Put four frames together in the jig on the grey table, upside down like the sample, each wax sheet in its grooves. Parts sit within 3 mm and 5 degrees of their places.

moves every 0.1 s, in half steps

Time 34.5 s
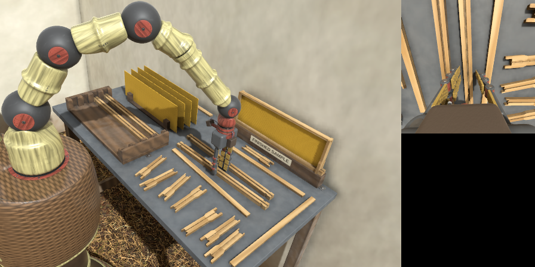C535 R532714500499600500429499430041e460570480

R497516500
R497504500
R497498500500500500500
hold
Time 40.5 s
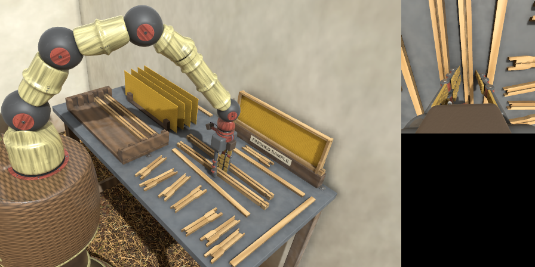C535 R532717500499600500429499430041e461572481

hold
hold
R497496500500500500472
hold
hold
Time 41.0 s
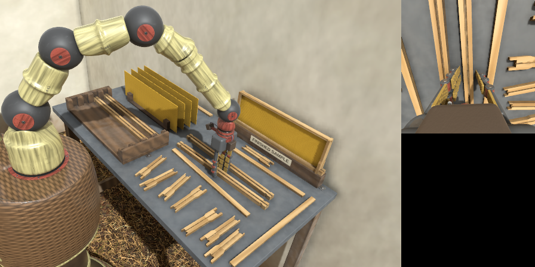C535 R532717500499600500429499430041e461572481

hold
hold
hold
hold
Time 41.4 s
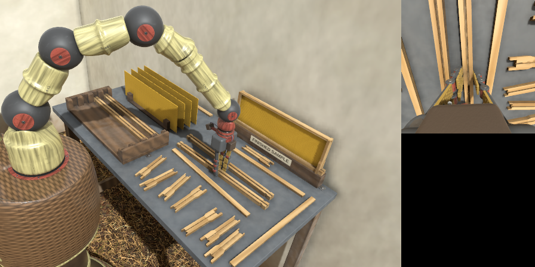C535 R532717500499600500429499430024e461572481

hold
hold
hold
hold
hold
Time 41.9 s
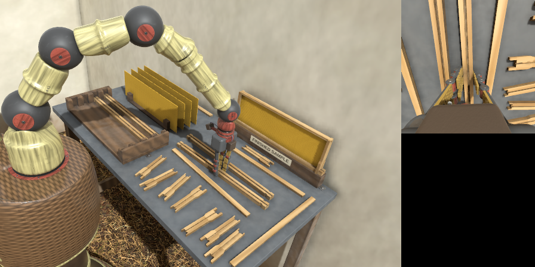C535 R532717500499600500429499430024e461572481

R497468500
R496438501
R484406507
R466394516
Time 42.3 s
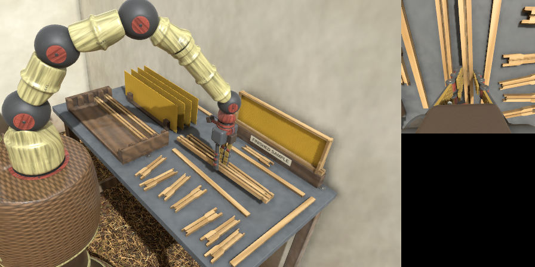C535 R531707501499600500429499430024e456565480

R443394530
R419408543
R400432552
R389450558
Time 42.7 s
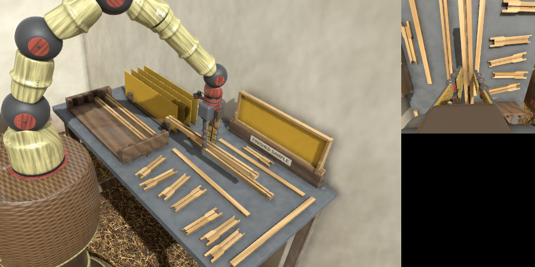C535 R516687510500600500429500430024e439551481

R383468561500502503500
R383478561
R380488561
R379494562
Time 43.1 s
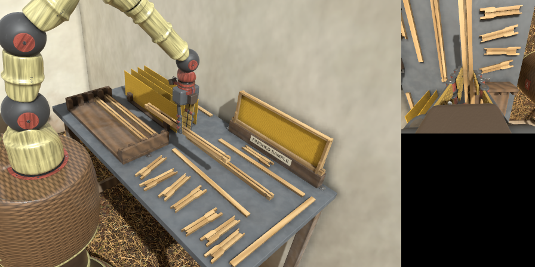C535 R491683523500600499428499431024e423543484

R379500562
R380502563501502501500
R380504561
R380506561
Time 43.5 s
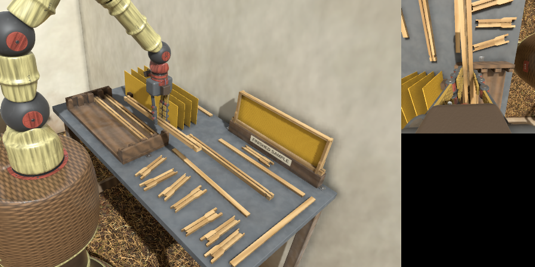C535 R466683536500600499427499431024e410539487

R380506561
R382506562
R382504562
R380506561503502503500
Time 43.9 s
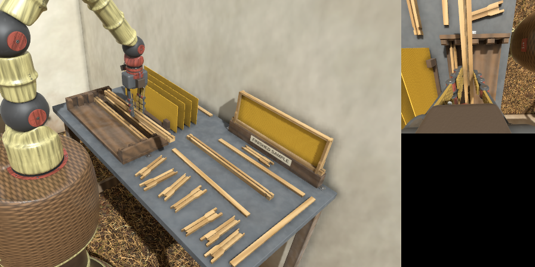C535 R440685550501600498427499431024e400538491

R382508559
R385512559
R395522555
R410536545
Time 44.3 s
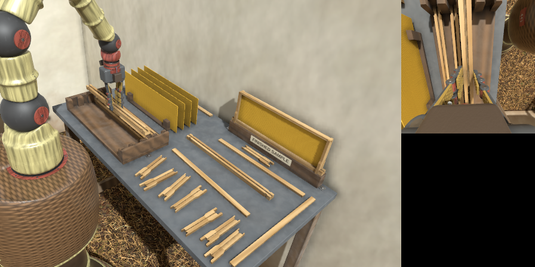C535 R416688562501600499427500432024e393540498

R446544525
R480544508500502503500
R499526499
R501506496501500501500
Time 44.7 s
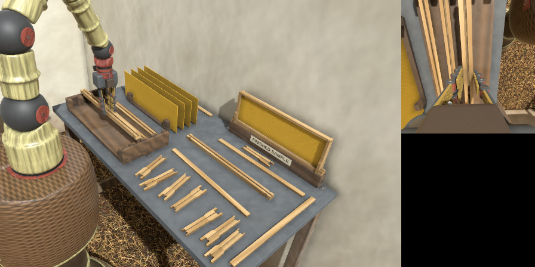C535 R409697566499600498426498433024e392544505

R499496496
hold
hold
hold
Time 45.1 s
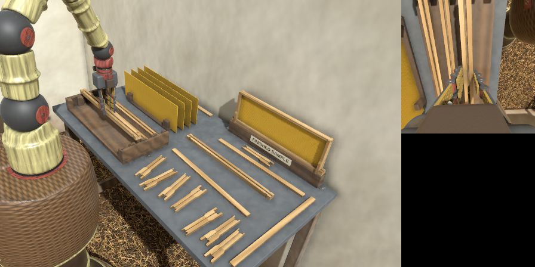C535 R409697566499600499426499432024e392544505

R503498497
R504496496
R503496497
hold
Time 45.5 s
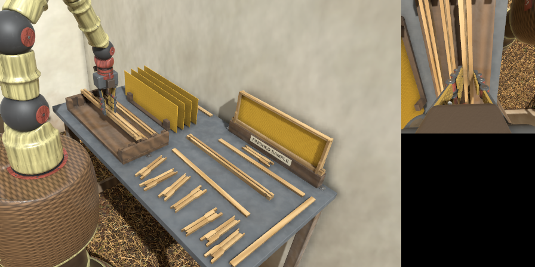C535 R410697566499600499426499432024e392544505

hold
hold
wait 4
R500506497
R501516499
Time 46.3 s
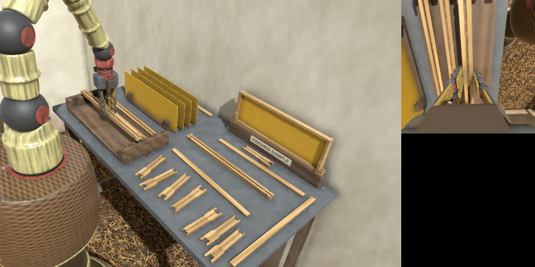C535 R410698566499600499426498432024e392544505

R501520499
R501520499
R500526497
R500536497501500499500
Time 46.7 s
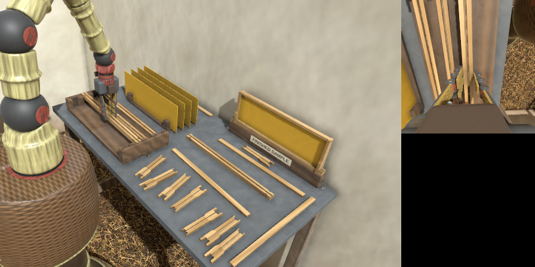C535 R410705566499600499426499433024e394547509

R499540499
R500536497
R500524497
R500514497
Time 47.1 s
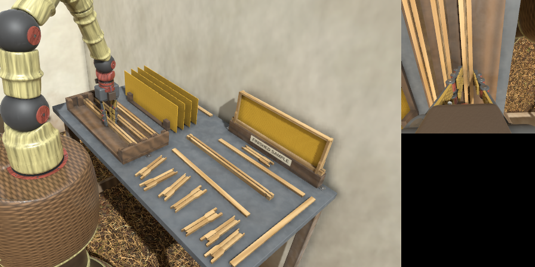C535 R410712566500600498426499433024e395552515

hold
hold
hold
R500498497
hold
